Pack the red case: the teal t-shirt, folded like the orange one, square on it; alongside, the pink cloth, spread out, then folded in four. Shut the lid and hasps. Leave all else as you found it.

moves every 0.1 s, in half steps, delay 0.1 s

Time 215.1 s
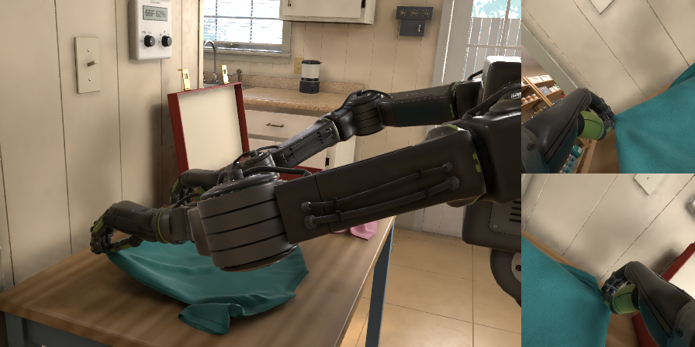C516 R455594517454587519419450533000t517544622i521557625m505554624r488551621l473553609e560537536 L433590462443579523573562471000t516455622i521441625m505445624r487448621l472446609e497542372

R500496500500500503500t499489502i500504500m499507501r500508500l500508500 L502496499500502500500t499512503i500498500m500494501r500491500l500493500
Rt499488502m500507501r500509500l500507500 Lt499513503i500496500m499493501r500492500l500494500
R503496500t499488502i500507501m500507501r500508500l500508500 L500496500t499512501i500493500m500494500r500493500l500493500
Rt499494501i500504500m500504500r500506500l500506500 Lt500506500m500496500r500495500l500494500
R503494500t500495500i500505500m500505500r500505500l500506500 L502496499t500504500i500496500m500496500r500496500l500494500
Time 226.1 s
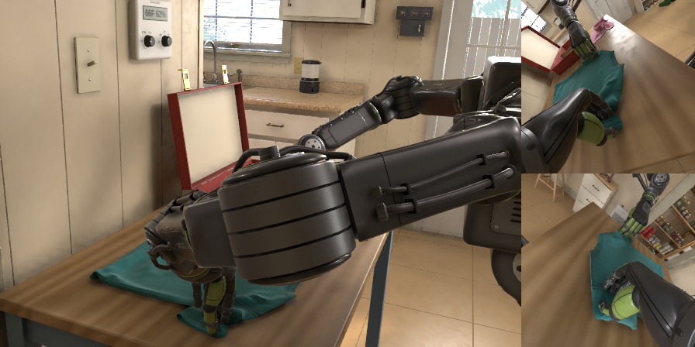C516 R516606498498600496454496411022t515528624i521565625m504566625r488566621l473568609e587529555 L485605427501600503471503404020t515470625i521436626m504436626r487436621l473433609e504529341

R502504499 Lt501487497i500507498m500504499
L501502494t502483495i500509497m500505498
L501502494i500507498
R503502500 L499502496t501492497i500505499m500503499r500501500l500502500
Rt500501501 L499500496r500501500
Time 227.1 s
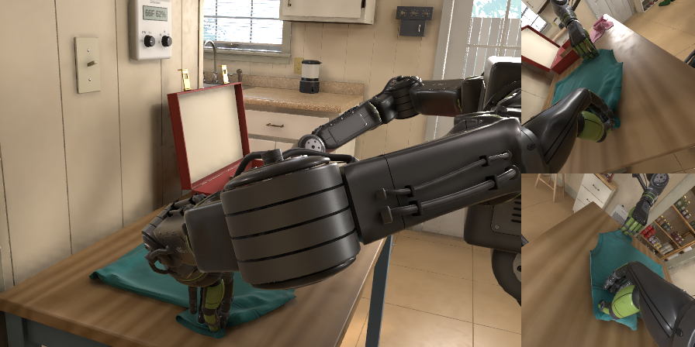C516 R516606498498600497454496411022t515529625i521565625m504566625r488566621l473568609e587529555 L484606426501600503471503404000t516456621i521443624m504443624r487445621l473443609e505529340

R502502499 Lt501493497
R502502499500500500500t499500499 Lt501493497m500502500r500501500l500501500
Lt501492497r500501500
Ll500501500
Rt500499500 Li499508498r500501500
hold
Lt501491497m500502499r500501500l500501500
L500504497r500501500
R504500499 L501502494i500508497r500501500l500501500
L500500490t501490496r500501500
R506502498 L499496486i500509497l500501500
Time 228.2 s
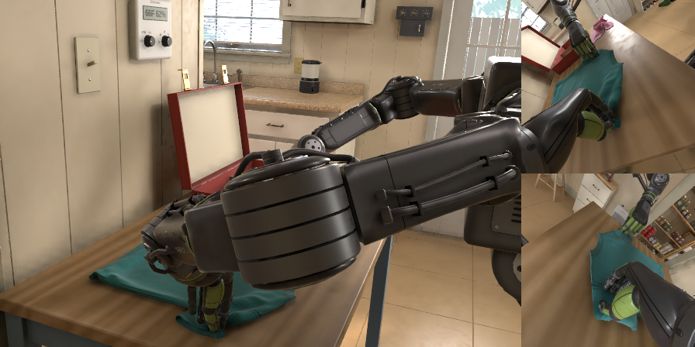C516 R516606498498600497454496411022t515528624i521565625m504566625r488566621l473568609e587529555 L484605425501600503471503404000t516456622i521444625m504445624r487447621l473445609e505529340

R509502496 L501494484
R514500495 L504492485
R515500494t501499501 L504492485501502502500m500502500r500501500
R517502493 L508494487
R520502493t502499501 L511496487
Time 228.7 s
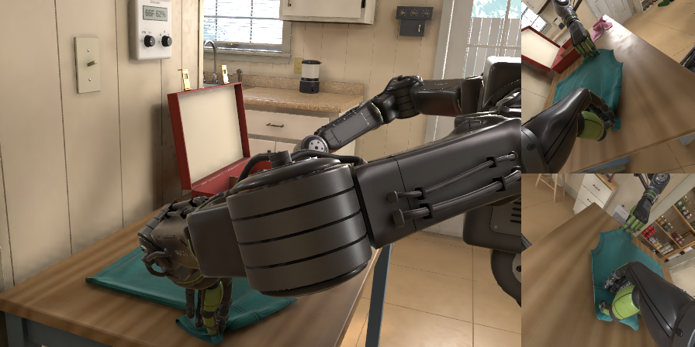C516 R518606497498600497454496411022t514529624i521565625m504566625r488566621l473568609e588529556 L484604421501600503470503405000t516456622i521444625m504445624r487448621l473446609e507528337

R524502492 L515498487
R526502491 L518498487i499509497m501502499
R527502490499500498500 L519498486
R527502490t503497500 L522498486t501489496
R527502490 L523498488l500501500
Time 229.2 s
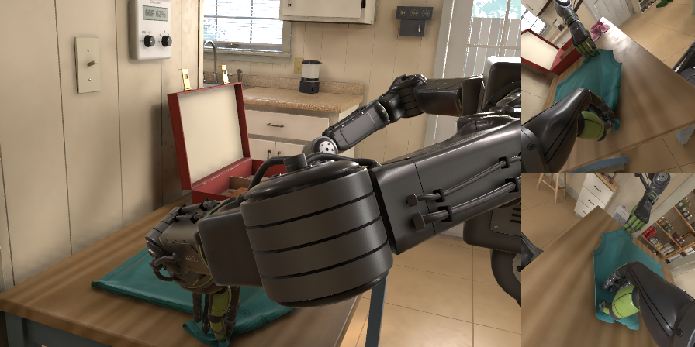C516 R523606495498600497454496411021t514530624i521565625m504566625r488566621l473568609e591528557 L487604418501600503470503405000t515456622i521444625m504445624r487448621l473446609e510528333

R527500490 L520498490m500503499
R524500492t502497501 L519498492r500501500
R518500494e504492502 L517498493
R512500496t501497501 Li500510497
L504498499
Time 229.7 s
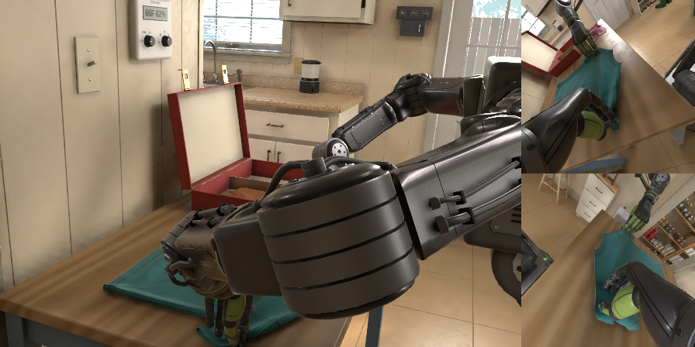C516 R529606493498600497454496411022t516529624i521565625m504566625r488566621l473568609e594527558 L493604415501600503470503405000t515456622i521444625m504445625r487449622l473447609e512527329

hold
Lt501488495r500501500l500501500
hold
R503496500
R500484500500502500500t500497500
R494470499500504500500t500498500
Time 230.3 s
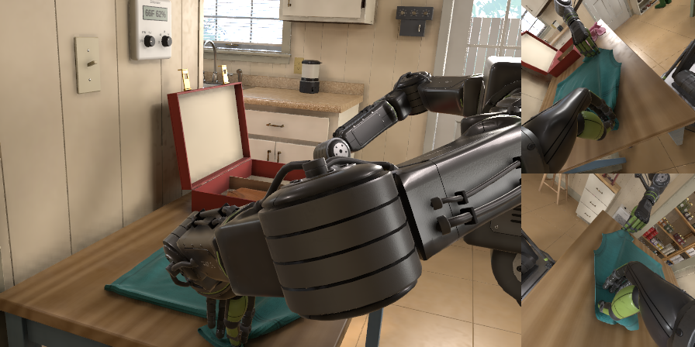C516 R529605493499600497454496411023t516527625i521565625m504566625r488566621l473568609e594526558 L493604415501600503470503405000t516456622i522445626m504446625r487450622l473448609e512527329

R488460497500504500500t499501500
R485460493500506500500t499502500
R481464491500508500500
R475468489500510500500
R464470484501514502500t500501500
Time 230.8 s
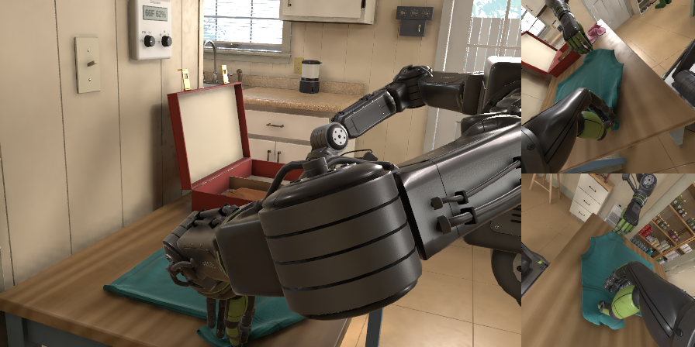C516 R525596491499600497449497414023t515528625i521565625m504566625r488566621l473568609e593523558 L493604415501600503470503405000t516456622i522445626m504446625r487450622l473448609e512527329

R455470478501516502500
R448470473500516500500e448474479
R442474468500516500500
R437478464500518500500
R435480461500518500500
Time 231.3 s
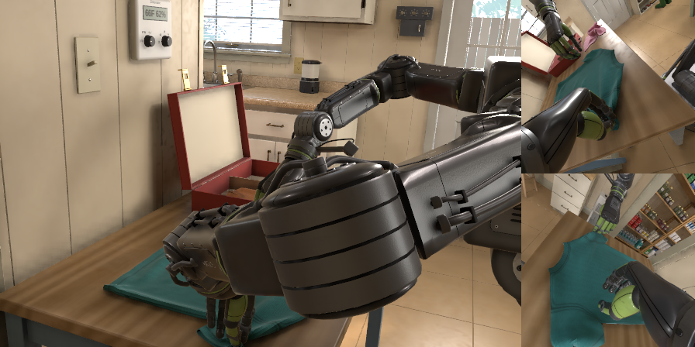C516 R510589484498600498437497423022t515528625i521565625m504566625r488566621l473568609e581517553 L493604415501600503470503405000t516456622i522445626m504446625r487450622l473448609e512527329

R434486464501518502500
R437490464500516503500
R438494466500516503500
R442498468500516500500t500499500l500501500e450494458
R443500469500516500500 Le498498501
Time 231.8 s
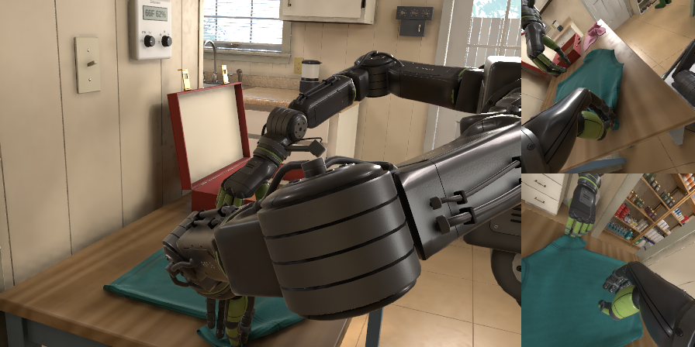C516 R492586474498600498425497434022t515528625i521565625m504566625r488566621l473568609e565515543 L493604415501600503470503405000t516456622i522445626m504446625r487450622l473448609e512527329

R445500468501516502500
R446500470500514503500
R450504472500514503500i500501500r500501500
R452502475501512502500
R458502476500512500500
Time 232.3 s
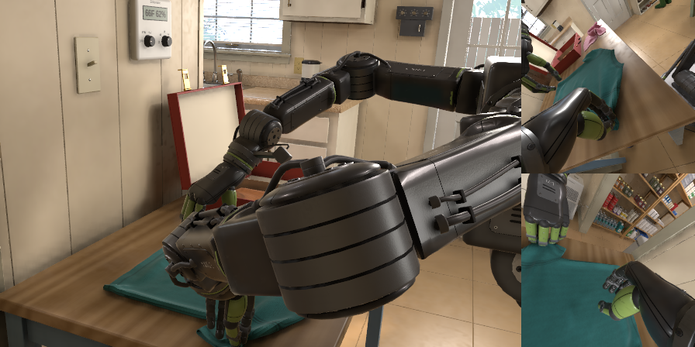C516 R476587465497600498416497445023t515528625i521566625m504566625r488566621l473568609e553515531 L493604415501600503470503405000t516456622i522445626m504446625r487450622l473448609e512527329

R462504478500510500500
R466504480501510502500
R471504484500508503500
R480504490500506503500
R492500496
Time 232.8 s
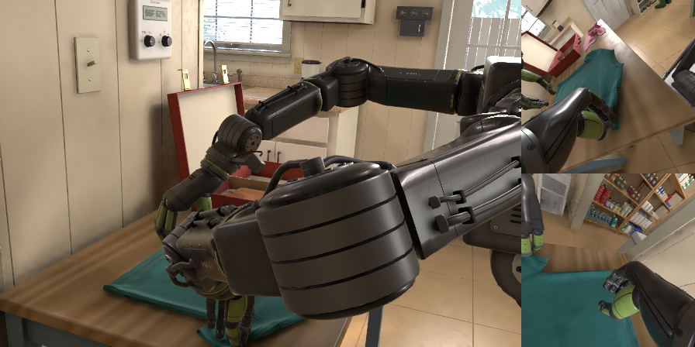C516 R466589460497600499412497453023t515528625i521566625m504566625r488567621l473568609e546518521 L493604415501600503470503405000t516456622i522445626m504446625r487450622l473448609e512527329

hold
R503496500500500500500
hold
hold
L503498500
L507498500 B502500500
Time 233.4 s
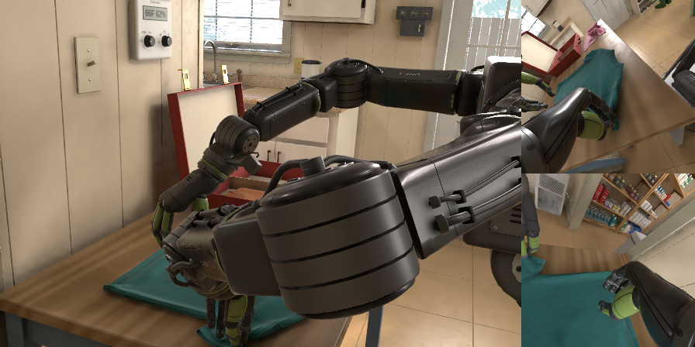C516 R465589459497600499412497454023t515528625i521566625m504566625r488567621l473568609e545519519 L493604415501600503470503405000t516456622i522445626m504446625r487450622l473448609e512527329

L513498501 B505501500
L516498498 B507502501
R501500502 L519500499 B509502501
L523498498 B511502500
L528498497 B513503500
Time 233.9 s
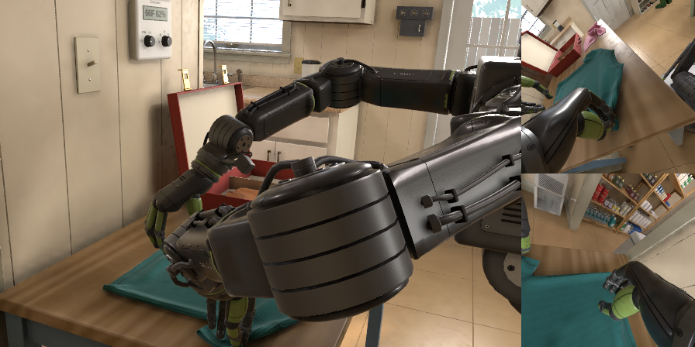C516 R462589460497600499412497453023t515528625i521566625m504566625r488567621l473568609e542519519 L493604415501600503470503405000t516456622i522445626m504446624r487450622l473448609e511527328

L530498498 B514503501
L530498498 B515503501
L530498498 B515503501
L530498498 B514503501
L530498498 B513503501
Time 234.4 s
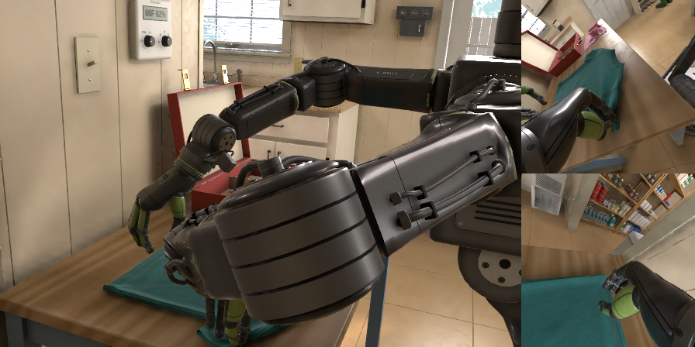C516 R454589461497600499412497453023t515528625i521566625m504566625r488567621l473568609e534519521 L492604415501600503470503405000t516456622i522445626m504446624r487450622l473448609e506526327

L528496497 B512503501
L522496499 B510502500
L517498500 B508501500
L514498499 B505501500
B503501501
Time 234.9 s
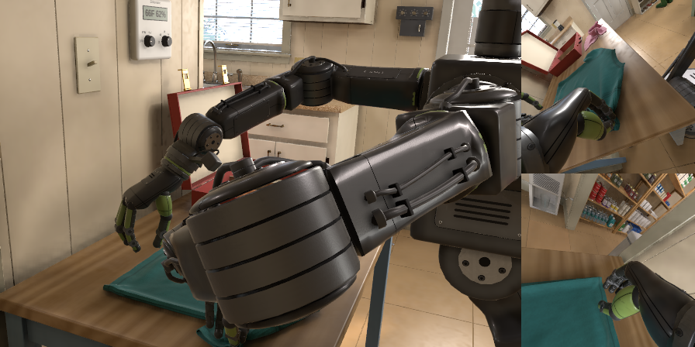C516 R448589462497600499412497453023t515528625i521566625m504566625r488567621l473568609e528519522 L492604415501600503471503404000t516456622i522445626m504446624r487450622l473448609e502526326

hold
L503498500
hold
hold
R492504496500494500500r500499500
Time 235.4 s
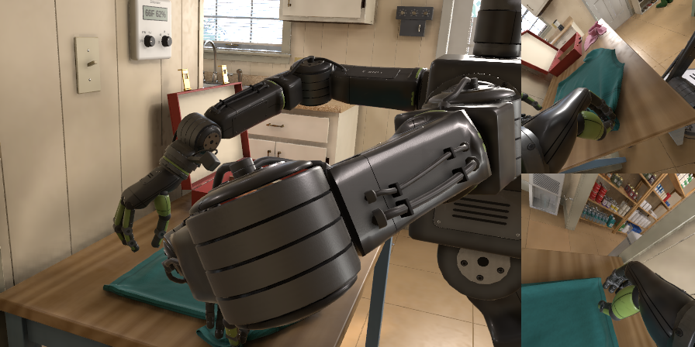C516 R448589461497600499412497453023t515528625i521566625m504566625r488567621l473568609e527519522 L492604415501600503471503404000t516456622i522445626m504446624r487450622l473448609e502526325

R482510488500488500500t500502500i500499500r500498500l500499500
R477518482498482501500m500499500
R474526482500480500500m500500501l500498500
R475534483500480500500t500506499i500497500m500498500
R481536487500482503500t500501500i500499500
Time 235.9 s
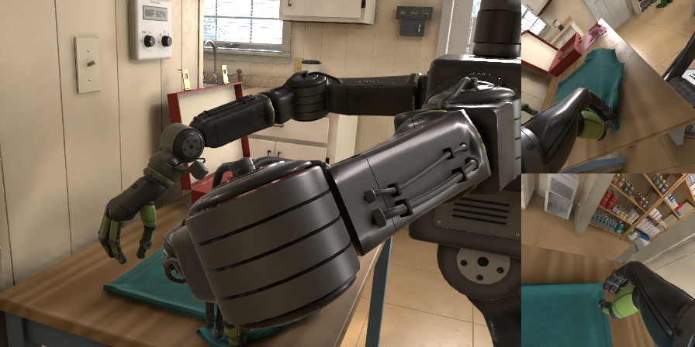C516 R442594457498600498419497441021t515530625i521565625m504565626r488565621l473567609e524526515 L492604415501600503471503404000t516456622i522445626m504446624r487450622l473448609e502526325

R487536492500486503500t500499500i500499500
R494532495500490500500
R499518498
R502504499
hold
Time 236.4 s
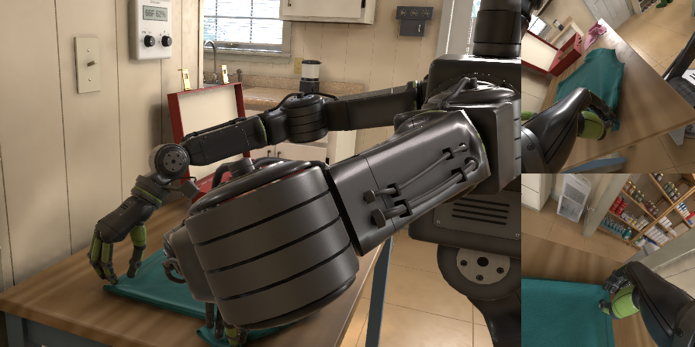C516 R439602455498600497425497433019t515530624i521564626m504564625r488565621l473567609e523536507 L492604415501600503471503404000t516456622i522445626m504446624r487450622l473448609e502526325

hold
hold
hold
R502496503
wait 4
R503502500
R503508500500500503500e505520496
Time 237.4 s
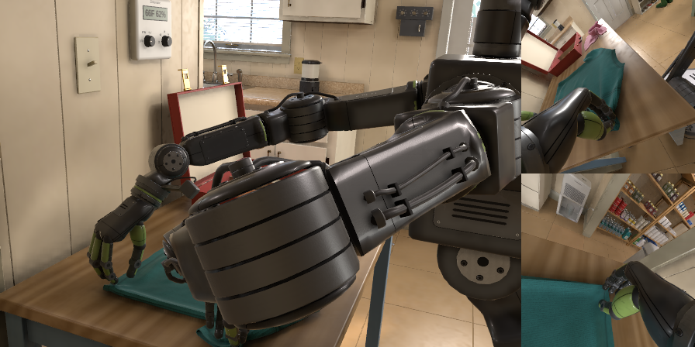C516 R438602455498600498425497434019t515530624i521564626m504564625r488565621l473567609e523537507 L492604415501600503471503404000t516456622i522445626m504446624r487450622l473448609e502526325

R504508499e502520496
R504508502e501512494
R503506500e497510490
R504506499e499510491
R504506499 L503498500
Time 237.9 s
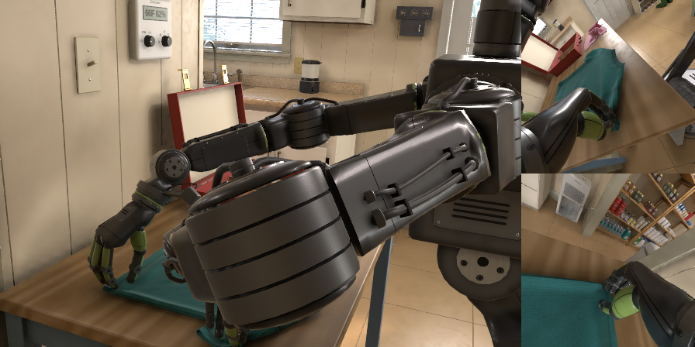C516 R438605455497600497425496433019t515530624i521564625m504564625r488565621l473567609e523540506 L492604415501600503471503404000t516456622i522445626m504446624r487450622l473448609e502526325

R503508500
R503498500
R504496502t500501500 L501498502
hold
hold
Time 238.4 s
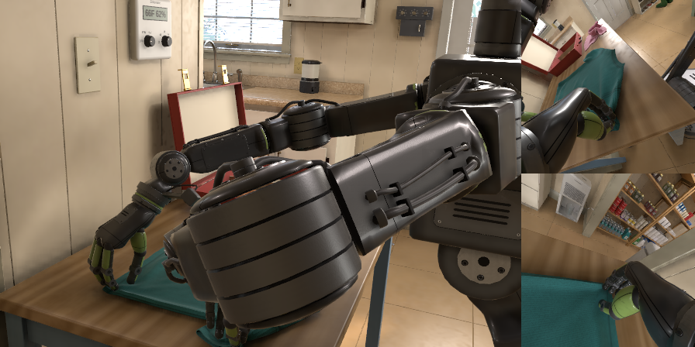C516 R439605455497600498425496433019t515530624i521563625m504564625r488565621l473567609e523540506 L492604415501600503471503404000t516456622i522445626m504446624r487450622l473448609e502526325

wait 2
R503498500
R503500500
R503502500
R503504500
hold
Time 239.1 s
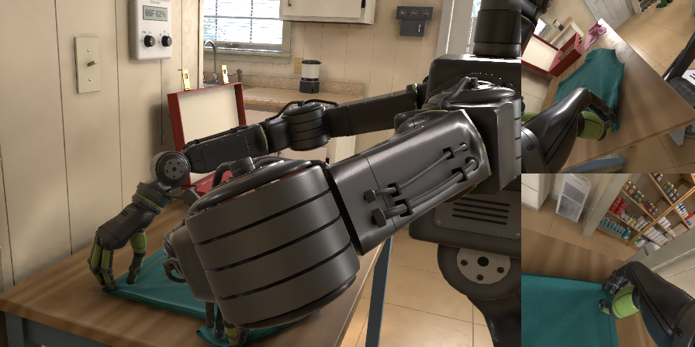C516 R438605455497600497425496434019t515530624i521563625m504564625r488565621l473567609e523541506 L492604415501600503471503404000t516456622i522445626m504446624r487450622l473448609e502526325

Rt499500500
hold
hold
R504504502t500501500i500499500r500494500l500494500
Rt501508498i500496499m500498499r500493500
R505504504t501514496i499493498m500497499l500495500
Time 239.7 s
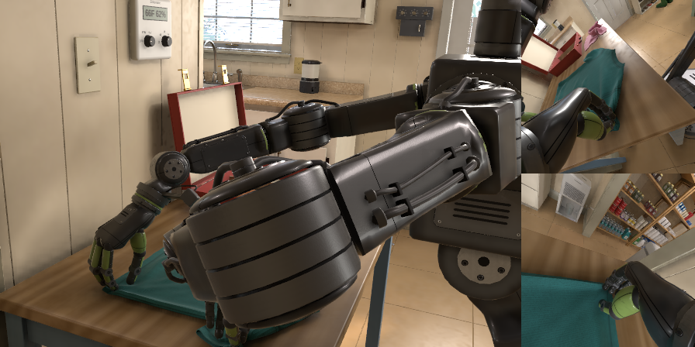C516 R438605455497600498425496434018t515530624i521563625m504563625r488562621l472563609e523541506 L492604415501600503471503404000t516456622i522445626m504446624r487450622l473448609e501526325

R508504504t501517495i499492498m500496499
R508502504i500494498m500497499l500499500
R508500504i500496499m500497500r500499500l500498500
R508502504t501506498i500495499r500498500
R508502504m500498500l500498500
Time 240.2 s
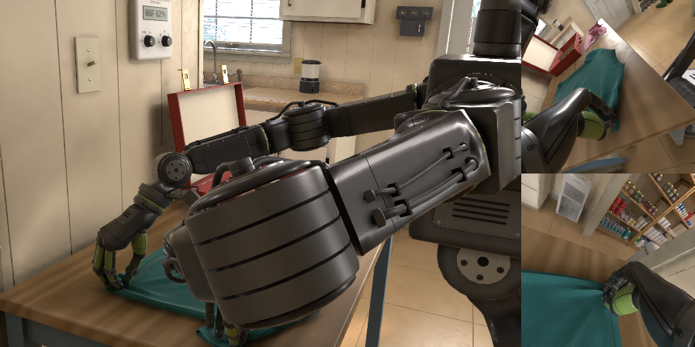C516 R439606456497600497425496434000t516544621i521557624m504559624r488557621l472559609e524541507 L492604415501600503471503404000t516456622i522445626m504446624r487450622l473448609e502526325

R506504505t501506498i500494498m500498500r500498500l500498500
R506504505t501507498i500493498m500498500r500498500
hold
Rm500498500r500498500l500499500
Rt501508497l500498500
Ri499492497m500498499
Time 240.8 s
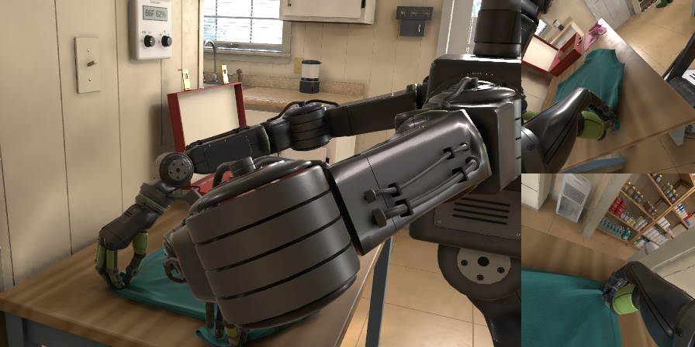C516 R440606456496600497425495434000t515545621i521557625m504556624r488554621l472556609e524541508 L492604415501600503471503404000t516456622i522445626m504446624r487450622l473448609e502526325

Rr500499500
hold
Rm500499500
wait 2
R505502504502498499500 L502490503
R505500504 L502484503502500499500
R504496502503498498500 L504480505
R502492503 L505478506503500500500
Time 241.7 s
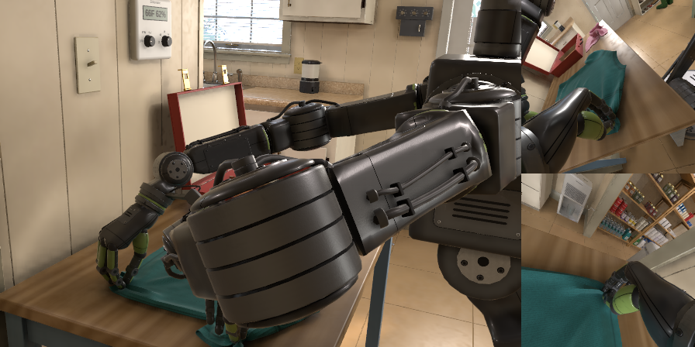C516 R440606456497600498426496433000t515545621i521557625m504554624r488553621l472555609e524541508 L492602415501600504471504404000t516456622i522445626m504446624r487450622l473448609e502526325

R502488503 L506474508504500499500
R502486503502498499500 L507472510
R504484502l500499500 L508472514504500499500
R504484502502498499500 L506472515504500499500
R504484505503498498500 L507472517503500498500
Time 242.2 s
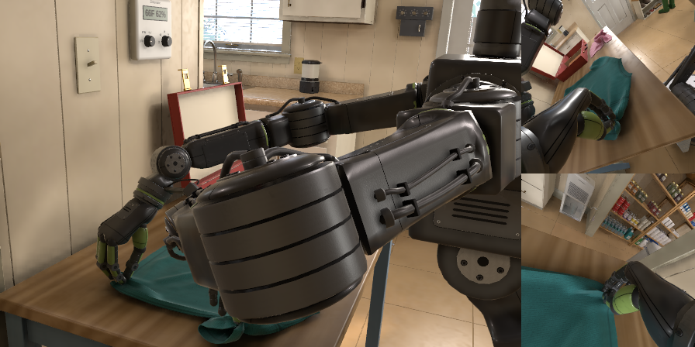C516 R440603457499600499427499432000t515546621i521556625m504554624r488553621l472554609e524539508 L493596418502600507471508405000t516456622i522445626m504446624r487450622l473448609e503525324

R504486505502498496500 L510472520505500496500
R505484506502496496500 L512472523506500498500
R506482508503496498500 L513470528509500499500
R505482511505496496500 L515470534510500497500
R507484513505496496500 L517470537510500497500m500503499
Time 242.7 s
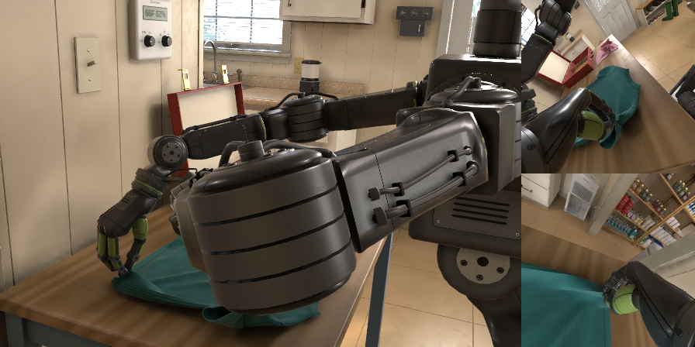C516 R440600459502600502429503429000t515546621i521556625m504554624r488553621l472554609e523537508 L496588424504599513471514405000t515456622i522445626m504446624r487450622l473448609e501524325

R507484513504494495500 L518472542509500499500
R509486516504494495500 L519478543509500499500e478496524
R509488516505494496500 L520484545510500497500
R509492516505496496500 L519490543509500496500
R508496514504496495500 L519500540509500496500
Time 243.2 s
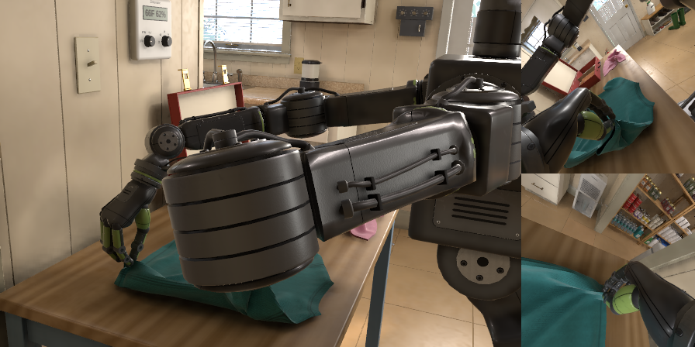C516 R442597462506600507433509426000t515546621i521556625m504554624r488553621l472554609e522534508 L500582436507597522471523407000t515456622i522445626m504446625r487450622l473448609e496523330

R507498513504494495500 L518506539510500497500
R507500513506494495500 L517510537510500497500
R508500514506496495500 L517514537510500497500
R507502513505496496500 L517516534510500497500
R508502511503494498500 L516516533509500499500
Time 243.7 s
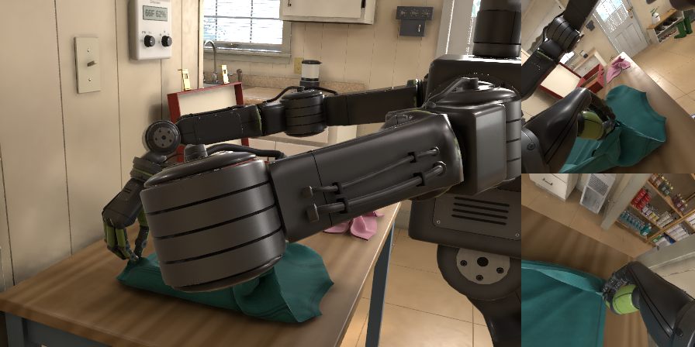C516 R443597466510599512437516424000t515546621i521556625m504554624r488553621l472554609e522534506 L505585446510594531472533410000t515456622i522445626m504446625r487450622l473448609e491528337

R508502511503496498500 L515516531509500499500e486514525
R507502513505498496500 L514518529509500499500
R508504511505496496500 L514520527
R507504510 L513520525504498499500
R507502510502498499500 L512518523504498499500
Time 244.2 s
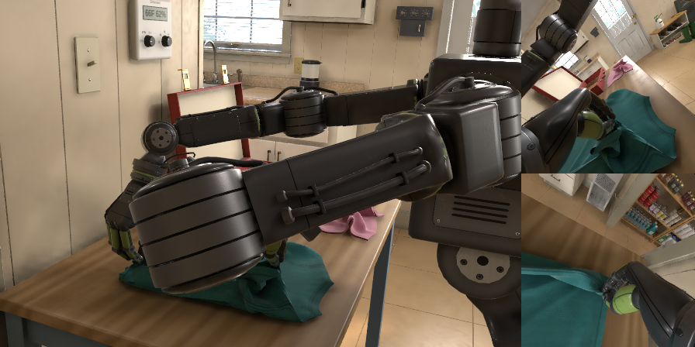C516 R444599469512598516441520422000t515546621i521556625m504554624r488553621l472554609e521534505 L508591454512592537473539412000t515456622i522445626m504446625r487450622l473448609e488532344

R507502510503498498500 L512520521504500499500
R506504508 L511520519504500499500
R506504505502498499500 L509518516
R506502505 L509516513503500500500
R506500505502498499500 L508512511
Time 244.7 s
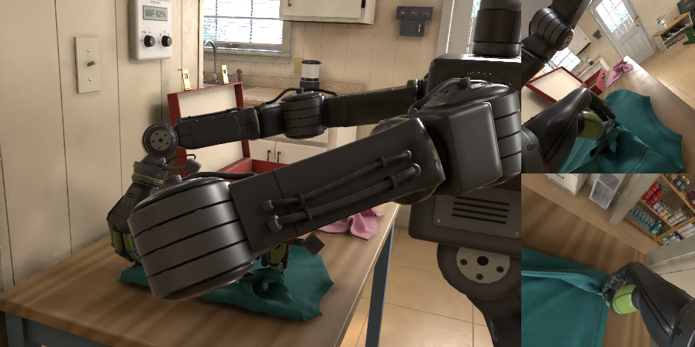C516 R445600471514597518442523422000t515546621i521556625m504554624r488553621l472554609e521534504 L510596460513590541473543414000t515456622i522445626m504446625r487450622l473448609e486537349

hold
L505500504
hold
hold
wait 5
R505498506502500499500 L505500504503500500500
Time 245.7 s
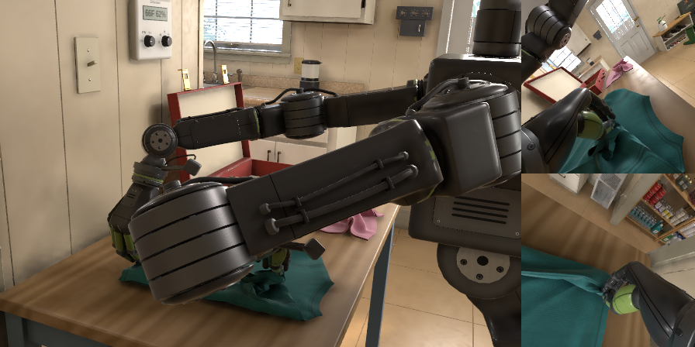C516 R445600472514597519443524421000t515546621i521556625m504554624r488553621l472554609e521534504 L510598461513590542474543414000t515456622i522445626m504446625r487450622l473448609e486538351

R507500510504498499500 L506504505504500499500
R509500513506496498500 L507506507503500498500
R510500517506494495500 L507506507504500499500
R508502519508494494500 L507506510506500498500
R510502517506496495500 L506508508506500498500
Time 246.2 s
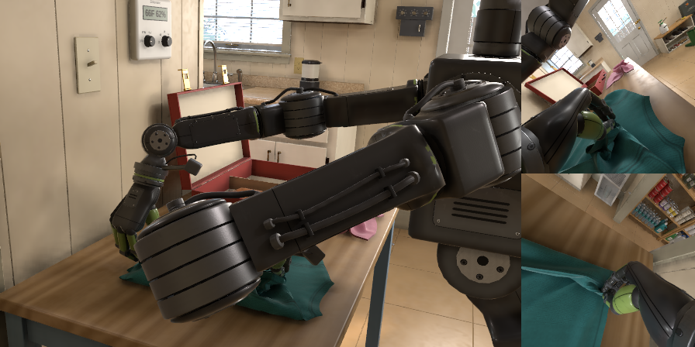C516 R446601475516596523446528421000t515546621i521557625m504554624r488553621l472554609e521534504 L511599462514589544474547415000t515456622i522445626m504446625r487450622l473448609e487543350

R509500516506496495500 L506508505504500499500
R508500514505496496500 L506504505504500499500
R507500507
hold
hold
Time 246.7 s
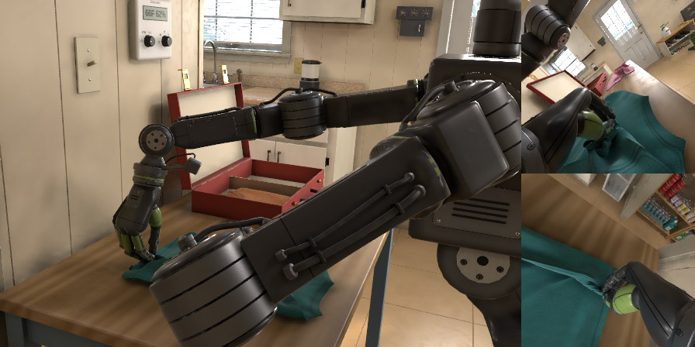C516 R448602478518594528450534420000t515546621i521557625m504554624r488553621l472554609e521534502 L512601463515586548474550418000t515456622i522445626m504446625r487450622l473448609e491550349

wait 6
L504498502t501490496l500499500
Rt502506498i500492498 Lt501497499i499504498m500499500r500496500l499496500
R506496501t501502500i500494499m500500501r500501500l500502500 Lt500505501i499499499m500497500r500493500l500495500
Rt501494502i500500499m500504501r500505500l500506500 L504498505t500510502i499495500m500494501r500492500l500491500
R505498504503500500500t500489503i500504500m500506501r500508500l500506500 Lt500511502r500493500l500494500
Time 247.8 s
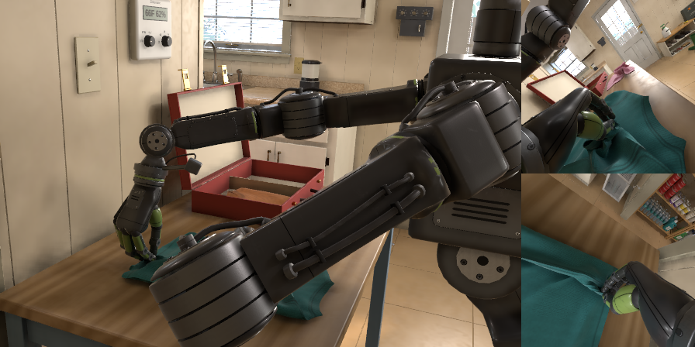C516 R448602478518594528450534420000t515545621i521556625m504554624r488553621l472554609e521534502 L512601463515586548474550418000t515457623i521444625m504445625r487447621l472445609e491550349

R505498506t501486503i500507501m500507501r500509500l499508500 L505498504498500501500t500509501i500494500m500495500r500494500l500493500
R506496505i500506501m500505501l500506500 L505498504t500504500i500497500m500497500
R506496505t500493500i500505500m500504500r500505500l501506500 L504496505t500503500i500497500m500496500r500496500l500495500
R506496505498500501500m500503500l501504500 L505498506i500498500
R507494507497500502500 L507496510498500501500t500502500i500498500r500497500e481478518
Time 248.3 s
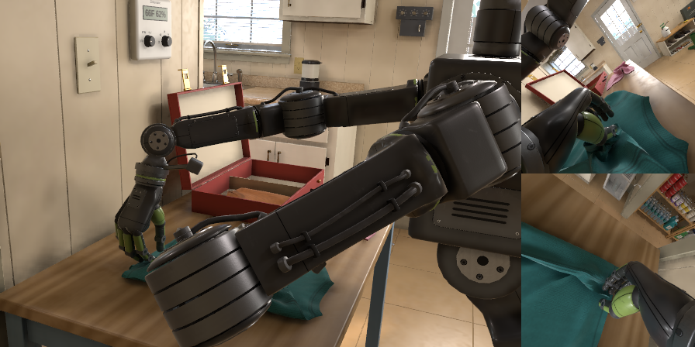C516 R448602479518594530450535421017t515531625i521563625m504563625r488563621l472565609e521534503 L512601464515587548474550417016t515468624i521438625m504438625r487438621l473435609e489548351

R508490511494500505500 L510488517494500502500t500502500m500499500e455434547
R511484519491500504500t500499500i500501500m500501500r500501500l500501500 L511478519491500501500t500502500i500498500m500498500r500498500l500499500e441392575
R515478524489500505500e516488550 L514472519491502501500e446364596
R519476526490500507500 L504474512489500505500l500499500
R522474526490500507500 L500474503489498505500e487384578
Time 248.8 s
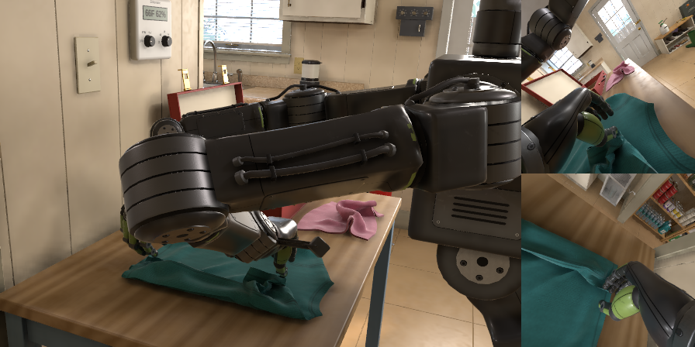C516 R450599483515596524449528419021t515529624i521565625m504565625r488566621l473568609e524533514 L514598468514589543473546415021t515471624i521435625m504435625r487434621l473433609e478527366

R524472527489500505500 L499474498488496504500e499402563
R527470530489500505500 L499472498488496504500e506424543
R532472534490500507500 L499472496486496505500e511438529
R537472537490500507500 L496472495486494505500e513438525
R539468541489500505500 L496470495487496502500e516442518
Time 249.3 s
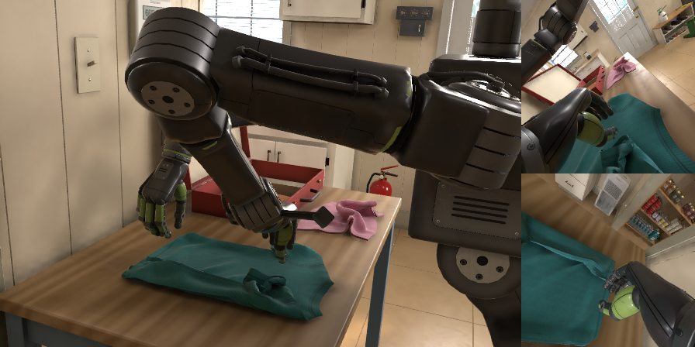C516 R456592491508599515447517417022t515528624i521565625m504565625r488566621l473568609e533530530 L513591467509594533475535410022t515471624i521435625m504434625r487434621l473432609e478501381

R543468543491500504500 L495470494488496501500e518446514
R547468540491500504500 L493470490490496503500e519450506
R548466542491500504500 L493468487488496504500e519454499
R549468544491500504500 L492468486490498503500e520458493
R549466544492500506500 L489468485491498504500e519462489
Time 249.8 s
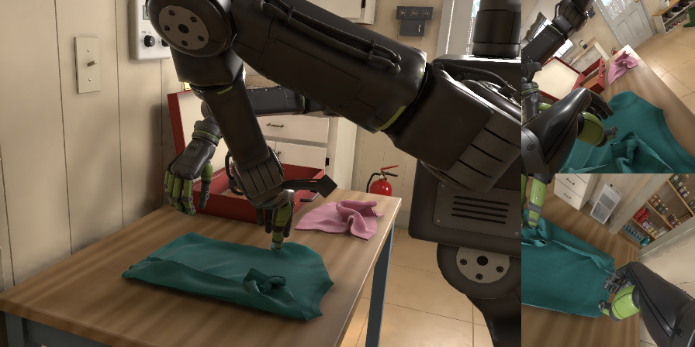C516 R467584502503600506447506416022t515528624i521565625m504565625r488566621l473568609e548529546 L511584465506597522478523405022t515471624i521435625m504434625r487434621l473432609e484486385

R547470540494500505500 L491474484491496504500e517470485
R529480523 L496482488e509484489
Le501496494
hold
L499500498
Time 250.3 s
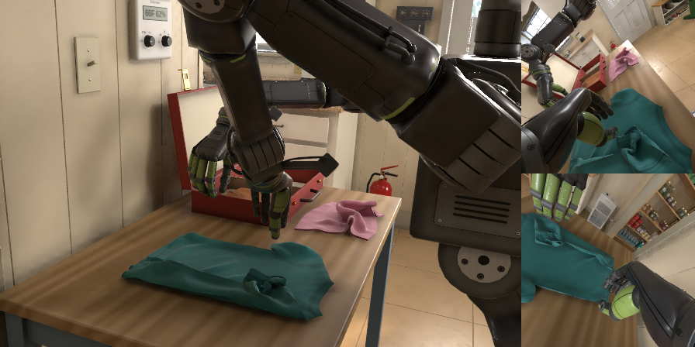C516 R476578510499600501446500416022t515528624i521565625m504565625r488566621l473568609e559527554 L509578462503598517479517404022t515471624i521435625m504434625r487434621l473432609e487479382

hold
hold
R503496498 L503498498
L502498496
R500498497
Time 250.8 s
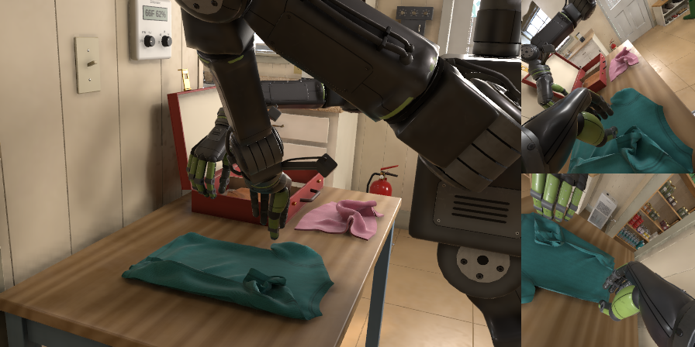C516 R476578510500600501446500416022t515528624i521565625m504565625r488566621l473568609e559527554 L509578462503598517479517404022t515471624i521435625m504434625r487434621l473432609e487479382

hold
hold
hold
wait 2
Le495512489
hold
